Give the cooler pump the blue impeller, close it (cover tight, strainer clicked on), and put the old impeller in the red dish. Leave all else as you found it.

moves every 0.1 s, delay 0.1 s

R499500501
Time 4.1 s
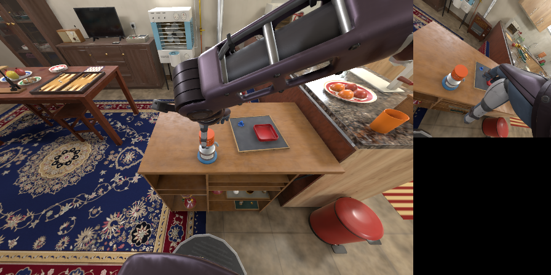C548 R500569316499600500533500595081t513490603i518589604m503590605r489590602l476588586e545496274

R498498501
R498491501e521489491
R498482501e521480491
R499475501e522474490
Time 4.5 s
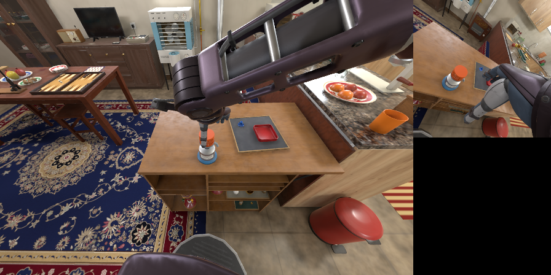C548 R500568316499600500532501595081t513490603i518589604m503590605r489590602l476588586e545496273

R499473501e522473489
R499474501e522474489
R498478501e521475491
R498480502e521476492
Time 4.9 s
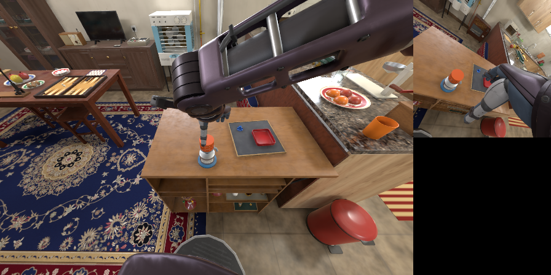C548 R500567316499600500533501595081t513490603i518589604m503590605r489590602l476588586e545496273

R498485502e520477494
hold
R499499501
R499500501
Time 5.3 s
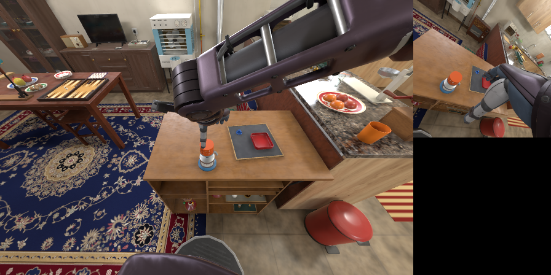C548 R500569316499600500532501595081t513490603i518589604m503590605r489590602l476588586e544497274

hold
hold
hold
B500499502
B501496509
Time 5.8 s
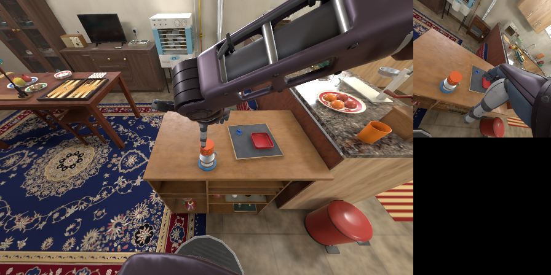C548 R500569316499600500532501595081t513490603i518589604m503590605r489590602l476588586e545496274

B502491519
B502485529
B503481538
B504477546
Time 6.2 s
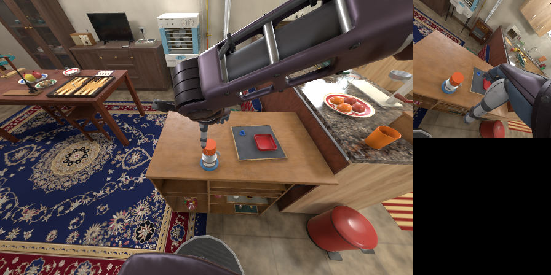C548 R500569316499600500532501595081t513490603i518589604m503590605r489590602l476588586e546496274

B506473554
B507469562
B507467567
B507465571
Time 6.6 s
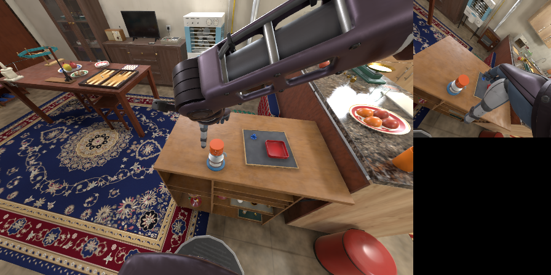C548 R500568316499600500532501595081t513490603i518589604m503590605r489590602l476588586e545496275

B508463576
B509461579
B509460580
B509461579
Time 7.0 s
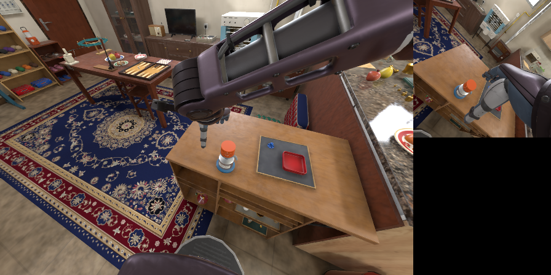C548 R500568316499600500532500595081t513490603i518589604m503590605r489590602l476588586e546496276

B509462579
B508463576
B508464572
B508466568
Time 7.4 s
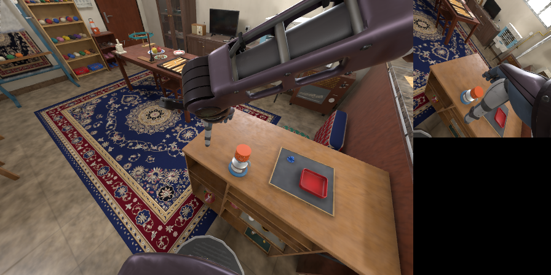C548 R505568318499600500533500595081t513490603i518589604m503590605r489590602l476588586e554497277

B507470562
B506474555
B504477547
B503481538
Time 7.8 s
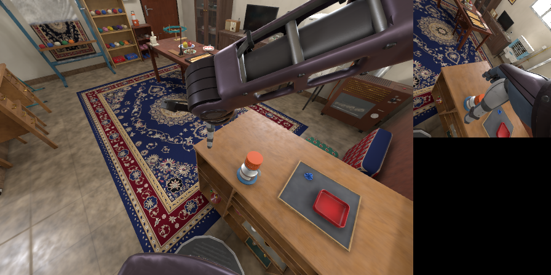C548 R506568314499600500532501595081t513490603i518589604m503590605r489590602l476588586e557495269

B502485529
B501490520
B501495510
hold
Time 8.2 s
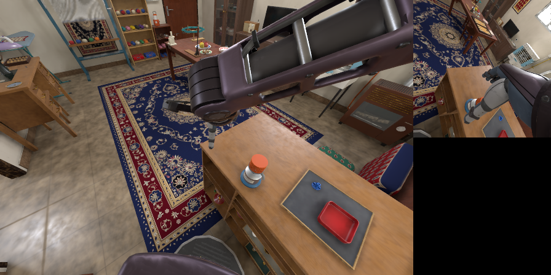C548 R506568314499600500532501595081t513490603i518589604m503590605r489590602l476588586e556495269

hold
hold
hold
hold
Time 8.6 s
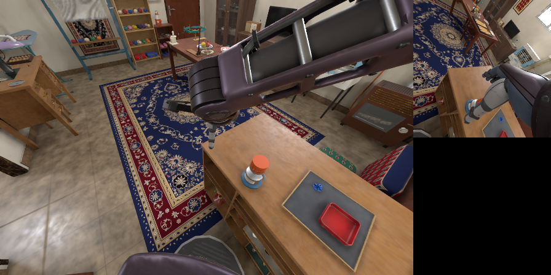C548 R506568314499600500532501595081t513490603i518589604m503590605r489590602l476588586e557495269

Ri501500500r500491501l500498501
Rm501500500r500464495l502480506
Ri502500500m502500500r502446473l505455497
Rr502456456l506448473
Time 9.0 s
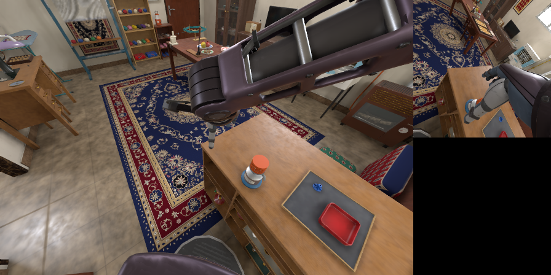C548 R506568314499600500533501595081t513490603i519589604m504590605r489554597l478567591e557495269

Rl504466460
hold
Rl500500487
Rr500500498l501500498
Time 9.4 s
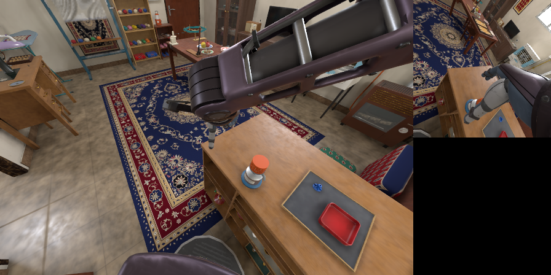C548 R506568314499600500533501595081t513489603i520589604m505590605r491533559l482532552e557495269

R504503501500498500500r500500498l500500498
R513508503500495500500
R525515507500492500500r500500498
R535520509500489500500
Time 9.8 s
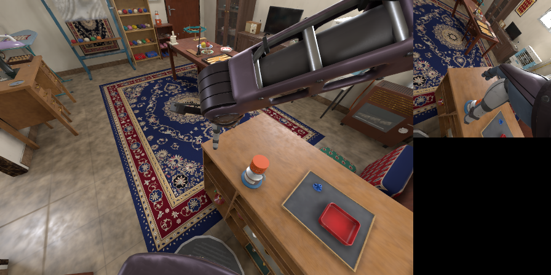C548 R512571316499600500527500596081t513489603i520589604m505590605r491533557l482532551e563497270

R541523511500487500500
R543524511500486500500r500500499
R543526511500485500500e544525490
R542528511500485499500
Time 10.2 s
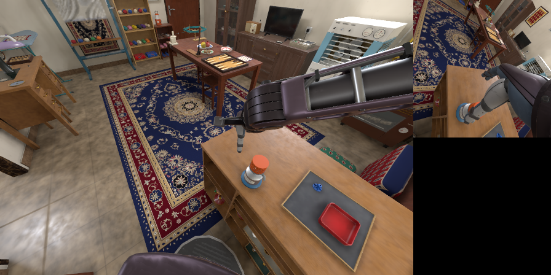C548 R528581320499600499507501600081t513489603i520589604m505590605r491533556l482532550e581507267

R540530511501486499500
R538532510501486500500e538539489
R535534510500486500500e537547489
R533537509500486499500e532547489
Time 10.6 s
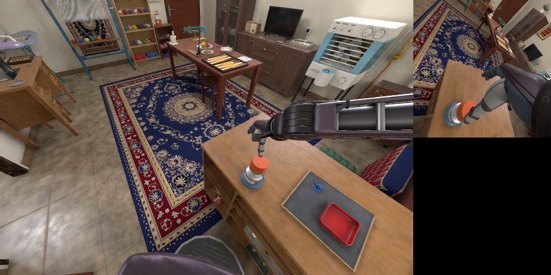C548 R544594325499600500487500599081t513489603i520589604m505590605r491533556l482532550e596522263

R528537508501487499500e524544491
R522534506501488500500e516533493
R517528504500490500500e510524495
R513523503500492499500e508522496
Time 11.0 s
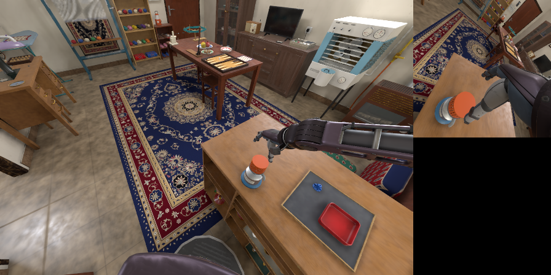C548 R555608327500600500470500596081t513489603i520589604m505590605r491533556l482532550e603536260

R508514502500495499500
hold
R499501500
hold
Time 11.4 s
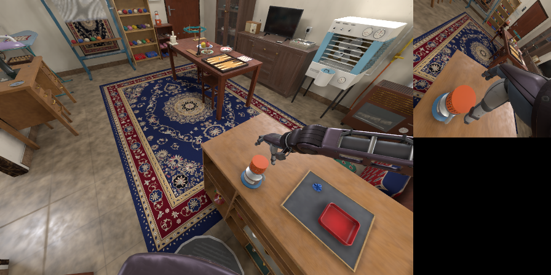C548 R557612328500600500466500594081t513489603i520589604m505590605r491533556l482532550e604540260

hold
R499499499
hold
R498506498
R497516497
R497525496
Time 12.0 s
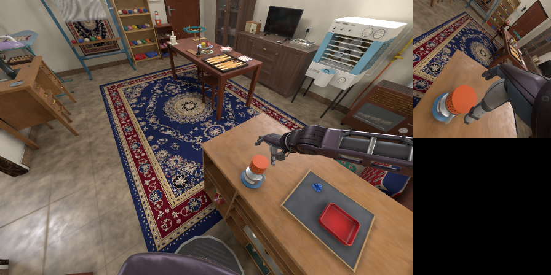C548 R557614328500600500466500594081t513489603i520589604m505590605r491533556l482532550e604542260

R498530497t500501500i500498501m500499500
R498530498t500504501i500496501m500498500
R498526499t500512503i500491502m500494501r500500498l501501498
R499518499t500508501i500495500m500495500r500501499l501500500
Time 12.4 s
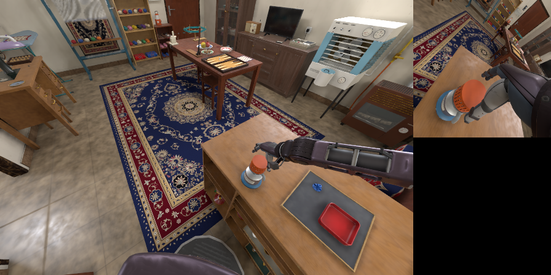C548 R556625327500600499466501594081t513492604i520586605m505588605r491533556l482532550e604551261

R499509499i500496500m500496500
R499503499501500500500i500498499m500496499l500500501
Rt500502500i500496500m500496500
Rt500504500i500496500m500495500
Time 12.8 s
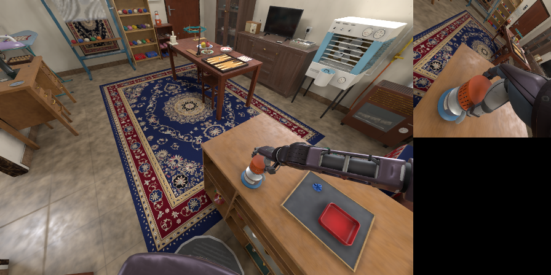C548 R556629327500600500466500594069t513499605i520580605m505582605r491534555l482533550e604553261

R499499500i500495500m500495500
Ri501500500m500495500
Rt500498500m500499500
Rt501522499i499489500m500490499r500500499l500500499
Rt503544491i498477499m500480497r500500497l500500498
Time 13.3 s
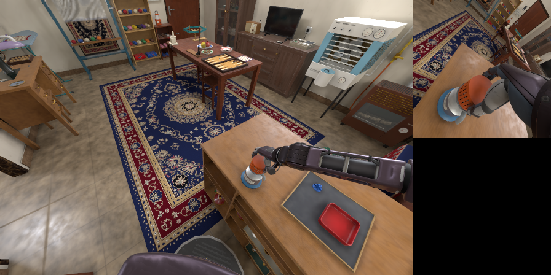C548 R556629327500600500466500594063t513502605i520577605m505578605r491534555l482533550e604553261

R499499499501500501500t505556481i498469496m500471493l501500498
R499498498503500501500i498470496l501500498
R499497498504500502500t505554480i497468495m499471492r500500498l501500498
R499497497505500502500m499470492r500500498
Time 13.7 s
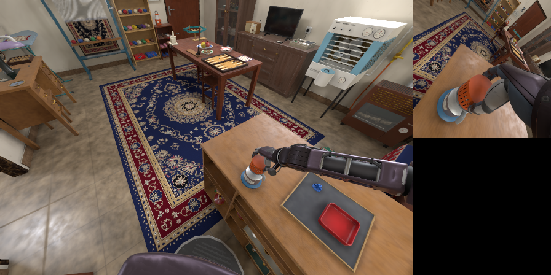C548 R557629326499600503467497594060t513505605i521577605m505577605r492534552l483533547e605554259

R499496497505500502500r500500498l500500498
R499496498505500501500
R499496499505500501500r500500498l500500498
R499495499
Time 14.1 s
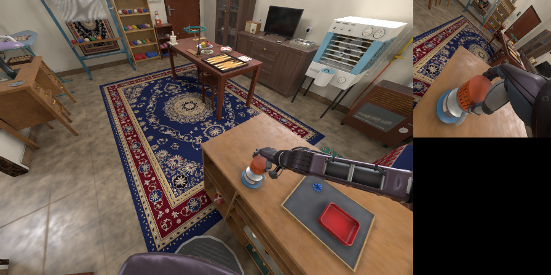C548 R557629326498600507466493594060t512504605i520576605m504576605r492534550l482533545e607556257

R499494499504500501500
R498494500t506555479m500472492r500501498l500501499
R499498500499500500500
R498498502495500499500
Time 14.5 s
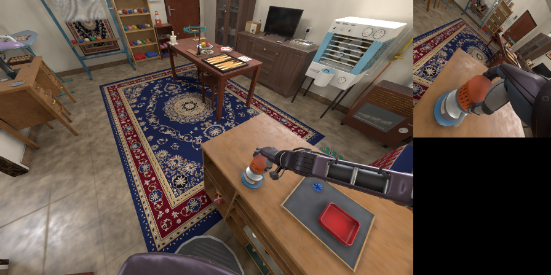C548 R557627326497600509466491594059t513504605i520576605m504576605r492535548l482534544e607556256

R498498503494500498500
R498497503494500497500t504555480m501472492r500501499l500501499
R498498501495500498500e493487511
hold
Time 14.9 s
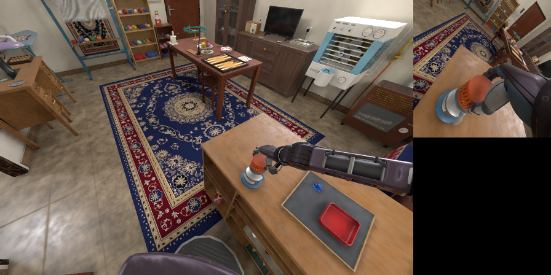C548 R556626327500600501466499594060t513504604i520576605m504576605r492535547l482535543e605551261

R499499499
hold
hold
hold
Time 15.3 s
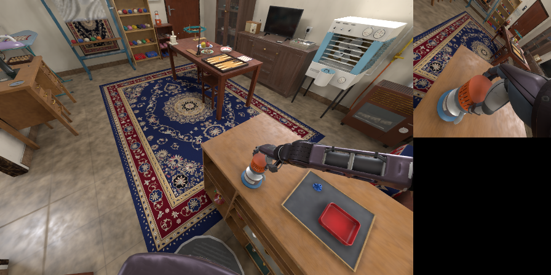C548 R556626327500600500466500594060t512504604i520576605m504576605r492536547l482535543e605550261

hold
R498499500
R497499500
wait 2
R499498499
R500488499t504549485i498473496m501476494r499501500
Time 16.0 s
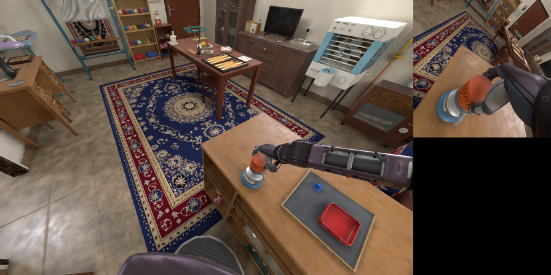C548 R556626327500600500466500594060t512504604i520576605m504576605r492536547l482535543e604550261

R504478499500501500500t502541491i499478498m501480496
R518476499500505500500t502537493i499480499m501482497
R534483498500511500500t502533495i498482499m500483497
R546495498500515500500t502530496i498483499m500484498e512496476
